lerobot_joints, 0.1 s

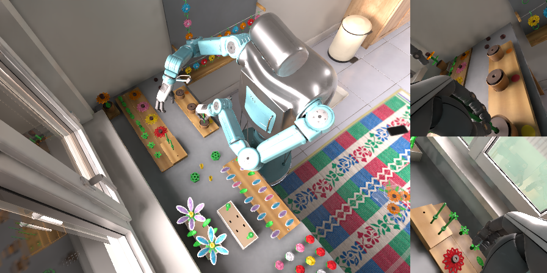R joints 29 57 -8 128 55 -84 24, 470 -308 201, -1 0 -100, 97 24 -1, 52, tips 15 13 125, 24 80 125, 7 81 125. L joints 71 -6 -92 101 33 -71 49, 328 -195 100, 0 -1 -100, -49 87 -1, 0, tips 15 -39 124, 23 -51 124, 6 -52 124. Torso joints 228. Base. Camera 705 420 1248, -24 -40 -88, -82 57 -3
{"right_j1.pos": 28.5, "right_j2.pos": 57.3, "right_j3.pos": -7.6, "right_j4.pos": 128.5, "right_j5.pos": 55.5, "right_j6.pos": -84.3, "right_j7.pos": 23.9, "right_grip.pos": 54, "right_thumb_x.pos": 14.9, "right_thumb_y.pos": 13.4, "right_thumb_z.pos": 124.7, "right_index_x.pos": 24.3, "right_index_y.pos": 79.5, "right_index_z.pos": 125.3, "right_middle_x.pos": 6.6, "right_middle_y.pos": 80.6, "right_middle_z.pos": 125.4, "left_j1.pos": 71.0, "left_j2.pos": -6.4, "left_j3.pos": -92.3, "left_j4.pos": 101.3, "left_j5.pos": 33.2, "left_j6.pos": -71.0, "left_j7.pos": 49.2, "left_grip.pos": 0, "left_thumb_x.pos": 15.3, "left_thumb_y.pos": -39.1, "left_thumb_z.pos": 124.1, "left_index_x.pos": 23.2, "left_index_y.pos": -50.9, "left_index_z.pos": 124.1, "left_middle_x.pos": 6.1, "left_middle_y.pos": -51.9, "left_middle_z.pos": 124.3, "t1.pos": 227.9, "forward.pos": 0.0, "left.pos": 0.0, "turn_left.pos": 0.0}

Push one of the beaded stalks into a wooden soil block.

{"right_j1.pos": 28.5, "right_j2.pos": 57.3, "right_j3.pos": -7.6, "right_j4.pos": 128.3, "right_j5.pos": 55.5, "right_j6.pos": -84.3, "right_j7.pos": 23.8, "right_grip.pos": 54, "right_thumb_x.pos": 15.0, "right_thumb_y.pos": 12.7, "right_thumb_z.pos": 124.7, "right_index_x.pos": 24.2, "right_index_y.pos": 79.8, "right_index_z.pos": 125.3, "right_middle_x.pos": 6.6, "right_middle_y.pos": 80.4, "right_middle_z.pos": 125.3, "left_j1.pos": 68.9, "left_j2.pos": -6.1, "left_j3.pos": -92.2, "left_j4.pos": 100.4, "left_j5.pos": 31.8, "left_j6.pos": -70.7, "left_j7.pos": 47.8, "left_grip.pos": 0, "left_thumb_x.pos": 15.5, "left_thumb_y.pos": -39.3, "left_thumb_z.pos": 124.2, "left_index_x.pos": 23.3, "left_index_y.pos": -54.8, "left_index_z.pos": 125.2, "left_middle_x.pos": 6.3, "left_middle_y.pos": -54.5, "left_middle_z.pos": 125.3, "t1.pos": 228.4, "forward.pos": 0.0, "left.pos": 0.0, "turn_left.pos": 0.0}
